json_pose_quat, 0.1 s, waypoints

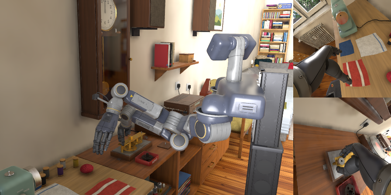R 617 -152 101, 0 0 -100, 57 -82 0, 40, tips 15 20 124, 24 74 125, 6 74 125, -10 40 63, -22 40 57. L 533 211 248, 12 -11 -99, 3 -99 11, 96, tips 15 12 123, 21 -106 124, 4 -106 125, -13 -107 122, -28 -104 102. Base. Camera -1 1128 709, 34 -91 -24, -94 -35 2
{"right": {"position": [0.617, -0.152, 0.101], "rotation": [0.001, -0.954, -0.299, 0.002], "gripper": 0.040, "thumb": [0.015, 0.020, 0.124], "index": [0.024, 0.074, 0.125], "middle": [0.006, 0.074, 0.125], "ring": [-0.010, 0.040, 0.063], "little": [-0.022, 0.040, 0.057]}, "left": {"position": [0.533, 0.211, 0.248], "rotation": [0.055, 0.997, 0.016, 0.058], "gripper": 0.096, "thumb": [0.015, 0.012, 0.123], "index": [0.021, -0.106, 0.124], "middle": [0.004, -0.106, 0.125], "ring": [-0.013, -0.107, 0.122], "little": [-0.028, -0.104, 0.102]}, "base": [0.000, 0.000, 0.000]}

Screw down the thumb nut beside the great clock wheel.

{"right": {"position": [0.617, -0.152, 0.102], "rotation": [0.000, -0.868, -0.496, 0.002], "gripper": 0.043, "thumb": [0.015, 0.018, 0.124], "index": [0.024, 0.077, 0.125], "middle": [0.006, 0.076, 0.125], "ring": [-0.010, 0.041, 0.064], "little": [-0.022, 0.039, 0.058]}, "left": {"position": [0.532, 0.210, 0.248]}}
